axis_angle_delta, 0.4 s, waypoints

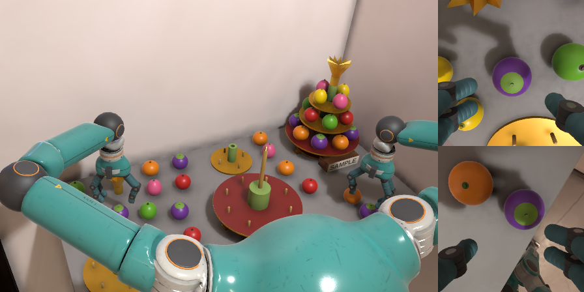R 374 -378 91, 0 0 -100, -78 -63 0, 62, tips 0 -40 145, 12 39 146, -12 39 146. L 525 309 90, 0 0 -100, -38 -93 0, 62, tips 0 41 145, 12 -39 147, -12 -39 147. Base. Camera -392 331 967, 75 -25 -61, -27 -96 6

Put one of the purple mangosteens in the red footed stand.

right position: -0.5 -2.4 0.0; rotation: -0.01 0.01 1.00 3.7; gripper: 6.2; thumb: 0.0 0.0 0.0; index: 0.0 0.0 0.0; middle: 0.0 0.0 0.0
left position: 0.0 0.0 0.0; gripper: 6.3; thumb: 0.0 0.0 0.0; index: 0.0 0.0 0.0; middle: 0.0 0.0 0.0
base: 0.0 0.0 0.0
